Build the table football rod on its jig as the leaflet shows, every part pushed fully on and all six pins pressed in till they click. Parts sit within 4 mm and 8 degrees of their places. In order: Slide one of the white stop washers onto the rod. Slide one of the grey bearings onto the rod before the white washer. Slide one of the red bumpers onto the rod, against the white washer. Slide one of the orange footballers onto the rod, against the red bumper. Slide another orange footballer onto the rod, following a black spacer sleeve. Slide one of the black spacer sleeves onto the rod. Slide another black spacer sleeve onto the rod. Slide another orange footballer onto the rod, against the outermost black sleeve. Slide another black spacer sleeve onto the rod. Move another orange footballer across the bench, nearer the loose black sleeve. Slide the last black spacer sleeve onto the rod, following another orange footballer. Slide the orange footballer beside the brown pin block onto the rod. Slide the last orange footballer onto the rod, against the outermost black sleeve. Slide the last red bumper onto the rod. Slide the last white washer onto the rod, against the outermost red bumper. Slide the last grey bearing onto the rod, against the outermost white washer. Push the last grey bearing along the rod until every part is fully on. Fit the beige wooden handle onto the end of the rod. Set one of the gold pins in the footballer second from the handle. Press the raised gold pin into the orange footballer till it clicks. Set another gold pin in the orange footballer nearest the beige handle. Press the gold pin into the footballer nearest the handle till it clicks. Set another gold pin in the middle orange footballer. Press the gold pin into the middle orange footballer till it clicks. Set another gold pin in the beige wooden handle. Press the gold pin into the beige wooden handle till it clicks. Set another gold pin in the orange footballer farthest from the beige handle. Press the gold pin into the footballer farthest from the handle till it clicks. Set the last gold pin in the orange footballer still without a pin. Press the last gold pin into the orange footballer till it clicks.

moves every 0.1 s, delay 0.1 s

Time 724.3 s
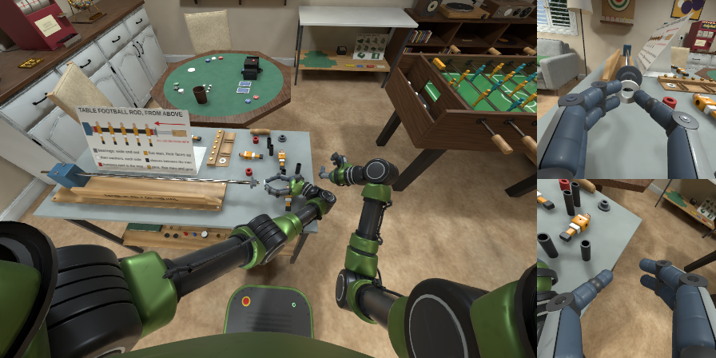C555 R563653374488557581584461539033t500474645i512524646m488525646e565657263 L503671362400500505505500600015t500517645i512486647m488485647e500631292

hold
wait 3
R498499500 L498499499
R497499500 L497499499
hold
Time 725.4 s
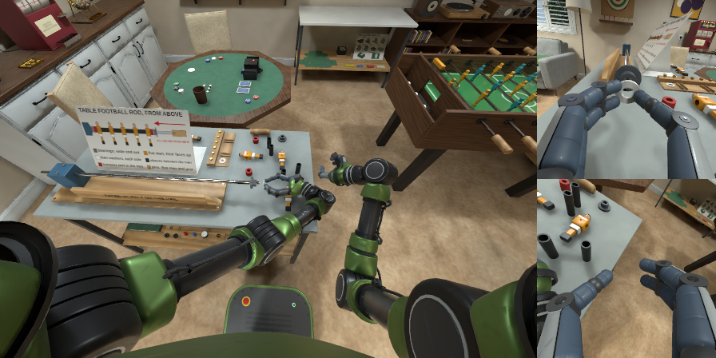C555 R563653375488557581584461539033t500474645i512524646m488525646e565657263 L502671363400500506506500600015t500517645i512486647m488485647e499632291

L482499499
L482499499
L483498499
L484499499
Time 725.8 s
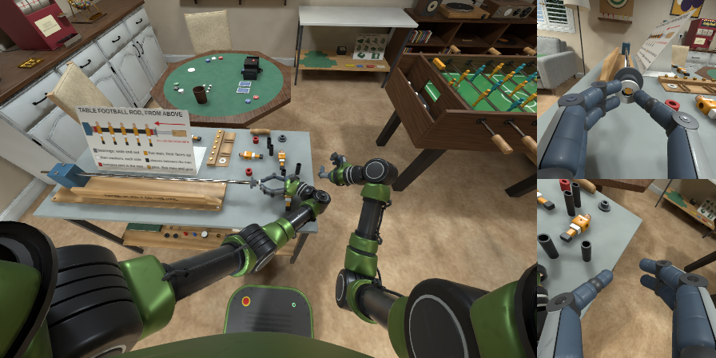C555 R563653375488557581583461539033t500474645i512524646m488525646e565657263 L497671363400501506506500600015t500518645i512486647m488485647e493638288

L481500499
L481500499
L485500499
hold
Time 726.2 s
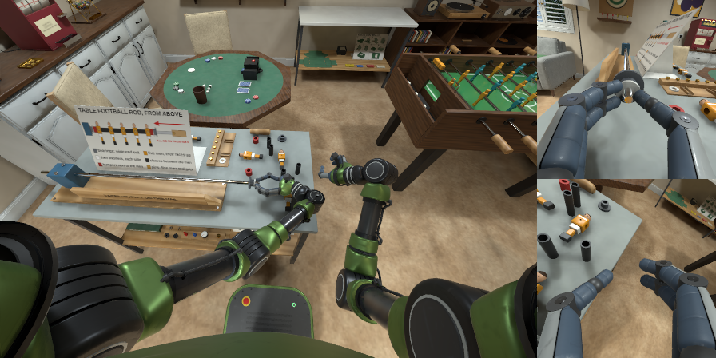C555 R563653374488557581584461539033t500474645i512524646m488525646e564657263 L491671363400501507507500600015t500518646i512486647m488486646e488642285

hold
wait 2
Lt500495498i500503498m500502499
Lt500503499i500494499m500494500
Lt500508500i500488500m500489500
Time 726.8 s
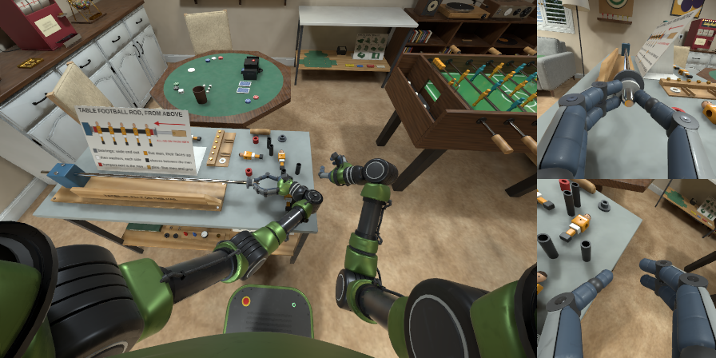C555 R563653374488557581584461539033t500474645i512524646m488525646e565657263 L490671363400501507507500600015t500518646i512486647m488486646e486643284

Lt500509500m500489500
Lm500493500
hold
hold
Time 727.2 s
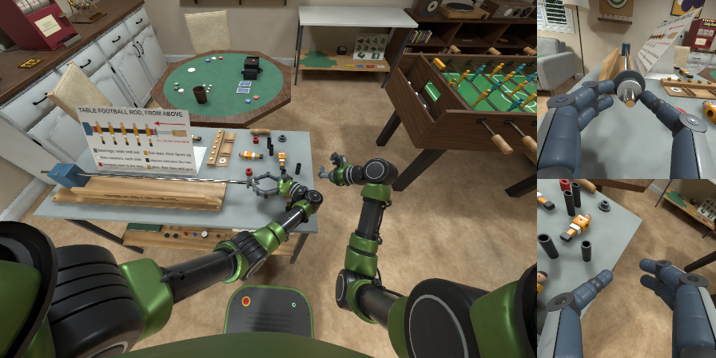C555 R563653375488557581584461539033t500474645i512524646m488525646e565657263 L490671363400501506506500600034t500527645i512476647m488475646e486643284

R500498499
R501496501499502501500 L503499499
R502494503498505501500 L509499499t500499500
R505490506496508502500 L517499498500500499500
R507487508494511503500 L522498498501501495500
